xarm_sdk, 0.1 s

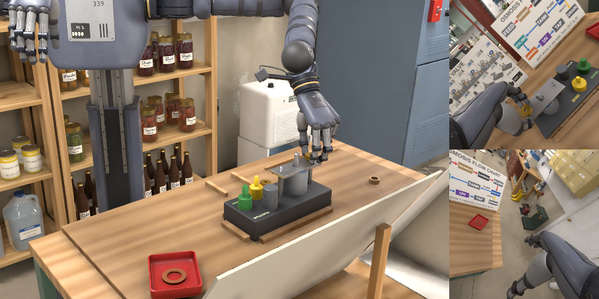R 506 -5 1224, 0 0 -100, 100 0 0, 96, tips 15 -12 123, 21 106 124, 4 106 125, -13 107 122, -28 104 102. L 464 531 977, -1 0 -100, -93 -38 1, 28, tips 15 -25 125, 24 -68 126, 6 -68 126, -10 -42 56, -22 -41 51. Base. Camera 1510 294 1445, -92 4 -40, 4 100 0
right.set_servo_cartesian([506.3, -4.8, 1224.3, -179.9, 0.0, 90.0])
right.set_gripper_position(850)
right.move_thumb(15.0, -12.1, 123.1)
right.move_index(21.1, 105.7, 124.2)
right.move_middle(4.0, 106.3, 125.3)
right.move_ring(-12.5, 106.7, 121.6)
right.move_little(-28.1, 104.4, 102.2)
left.set_servo_cartesian([463.8, 530.9, 976.7, 179.6, -0.1, -67.9])
left.set_gripper_position(245)
left.move_thumb(15.2, -25.4, 124.6)
left.move_index(24.4, -67.7, 125.9)
left.move_middle(5.6, -68.3, 125.8)
left.move_ring(-9.7, -42.3, 56.1)
left.move_little(-22.3, -40.8, 51.2)
base.move(0.0, 0.0, 0.0)

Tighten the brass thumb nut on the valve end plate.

right.set_servo_cartesian([506.9, -4.9, 1224.1, -179.9, 0.0, 90.0])
right.move_thumb(14.9, -12.0, 123.1)
left.set_servo_cartesian([465.3, 531.1, 976.7, 179.5, -0.1, -45.0])
left.set_gripper_position(254)
left.move_thumb(15.4, -25.5, 124.6)
left.move_index(24.4, -68.9, 125.8)
left.move_middle(5.6, -67.8, 125.8)
left.move_ring(-9.7, -41.3, 60.1)
left.move_little(-21.2, -40.3, 54.3)
